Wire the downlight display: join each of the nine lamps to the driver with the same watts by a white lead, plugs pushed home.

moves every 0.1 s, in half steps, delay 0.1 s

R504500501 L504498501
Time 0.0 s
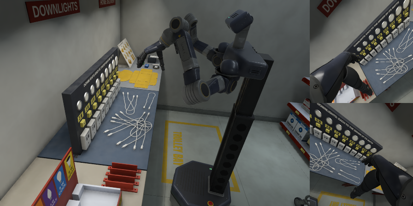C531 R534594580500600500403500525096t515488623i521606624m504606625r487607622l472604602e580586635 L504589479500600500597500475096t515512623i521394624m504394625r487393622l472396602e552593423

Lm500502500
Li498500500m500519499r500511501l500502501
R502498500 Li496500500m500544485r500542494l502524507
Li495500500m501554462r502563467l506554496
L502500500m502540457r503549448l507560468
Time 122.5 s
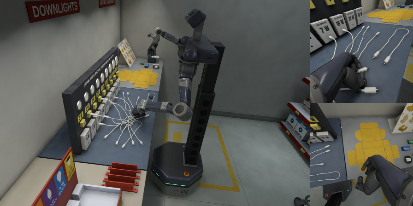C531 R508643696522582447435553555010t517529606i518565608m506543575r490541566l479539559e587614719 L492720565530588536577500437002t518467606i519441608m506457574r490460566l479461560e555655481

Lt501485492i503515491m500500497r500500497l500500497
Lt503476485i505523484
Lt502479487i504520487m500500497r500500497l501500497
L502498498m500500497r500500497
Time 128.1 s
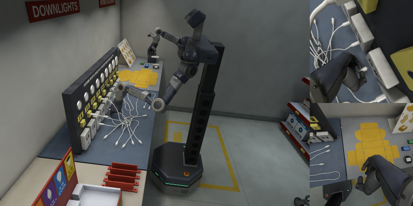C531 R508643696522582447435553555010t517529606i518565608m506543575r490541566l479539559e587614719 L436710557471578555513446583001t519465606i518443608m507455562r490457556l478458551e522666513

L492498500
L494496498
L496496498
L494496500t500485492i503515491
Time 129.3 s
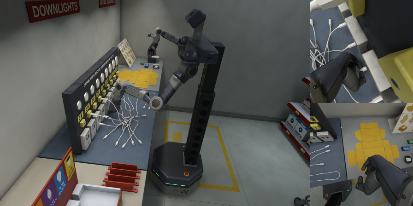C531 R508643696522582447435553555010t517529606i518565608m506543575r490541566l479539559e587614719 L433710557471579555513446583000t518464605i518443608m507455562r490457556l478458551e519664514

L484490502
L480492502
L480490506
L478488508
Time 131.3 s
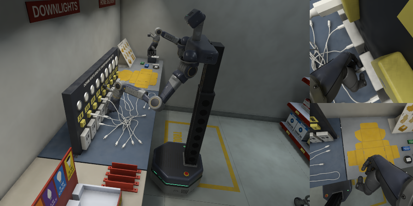C531 R508643696522582447435553555010t517529606i518565608m506543575r490541566l479539559e587614719 L433707557471578555513446583010t516471606i517434608m507457568r490459560l478460554e518663513

L560474479498502498500i500501500m500500505r500502504l500500503
L568480495496508500500t501500500l500500502e540518481
L562486519494516502500m500499502l500500502e530514488
L547492545490522504500r500499502e510508502
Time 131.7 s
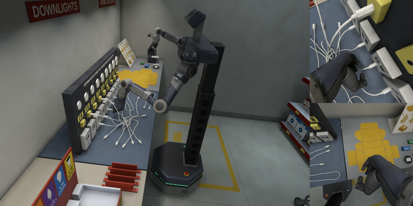C531 R508643696522582447435553555010t517529606i518565608m506543575r490541566l479539559e587614719 L446703556474580554518449584010t517471606i517435608m507457573r490461564l478460558e527668509

L533494565488528506500e492500510
L525496572488532506500l501501501
L523496574488534508500r500500501
L525496574488534510500
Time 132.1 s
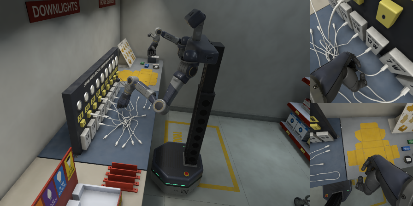C531 R508643696523582447435553555010t517529606i518565608m506543575r490541566l479539559e587614719 L452702571482584552539458582010t518471606i517435608m507456574r490460566l479461559e524667512

L525496574490534510500e476492518
L521496572490532510500e472488518
L515496572490532512500e470488524
L509496574492534512500e470486528
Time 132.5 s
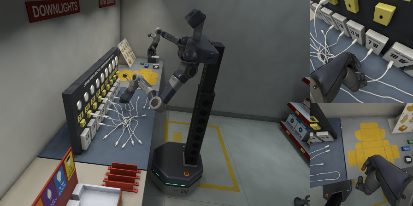C531 R508643696522582447435553555010t517529606i518565608m506543575r490541566l479539559e587614719 L457701588488587548562469572010t518471606i517435608m507456574r490460566l479461559e519665517

L505496576494534512500e470484530
L501496576494534514500e467482531
L499496574494532514500e469484534
L499494574496532514500e471484534
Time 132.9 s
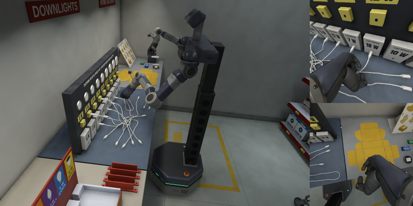C531 R508643696522582447435553555010t517529606i518565608m506543575r490541566l479539559e587614719 L457701605491589546580479556010t518471606i517435608m507456574r490460566l479461559e512662524

L499496574496534514500e473482534
L497498574498534516500e475482534
L499500572498532516500
L501508566500530514500
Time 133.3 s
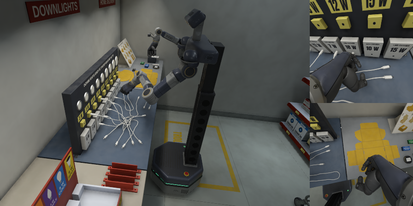C531 R508643696522582447435553555010t517529606i518565608m506543575r490541566l479539559e587614719 L456701621493589545594490534010t518471606i517435608m507456574r490460566l479461559e506658531

L503520560500528512500
L505528550500524512500
L505532542502520510500e498500522
L506526530502514506500
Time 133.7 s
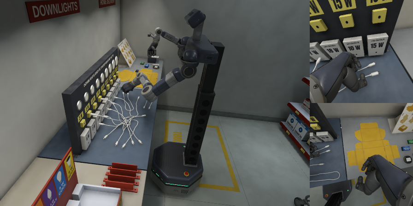C531 R508643696522582447435553555010t517529606i518565608m506543575r490541566l479539559e587614719 L457707633494589546599498516010t518471606i517435608m507456574r490460566l479461559e506658537

L504516516502508504500
L504506506
hold
hold
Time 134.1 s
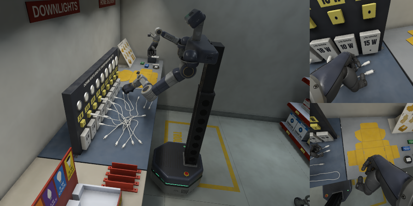C531 R508643696522582447435553555010t517529606i518565608m506543575r490541566l479539559e587614719 L457709636494588547599500512010t518471606i517435608m507456574r490460566l479461559e506658539

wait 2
L498514516
L497530532500502500500
L500538530
L504536518
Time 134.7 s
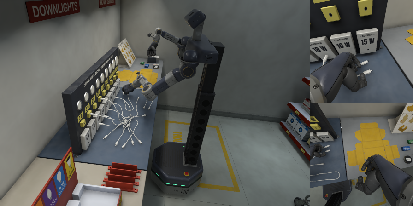C531 R508643696522582447435553555010t517529606i518565608m506543575r490541566l479539559e587614719 L457714641495588546599500511010t518471606i517435608m507456574r490460566l479461559e506659545

L508526506
L508514500e502500506
L506510498e498498504
L502508498
